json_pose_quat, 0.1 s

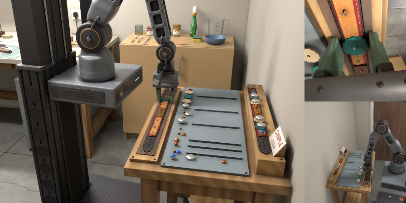R 332 42 24, 0 0 -100, -99 -13 0, 41. Base. Camera 654 -1089 528, -29 87 -41, 95 32 -1
{"arm": {"position": [0.332, 0.042, 0.024], "rotation": [0.000, -0.751, 0.661, 0.000], "gripper": 0.041}, "base": [0.000, 0.000, 0.000]}

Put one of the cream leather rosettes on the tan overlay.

{"arm": {"position": [0.332, 0.042, 0.031], "rotation": [0.001, -0.751, 0.661, 0.001], "gripper": 0.049}}
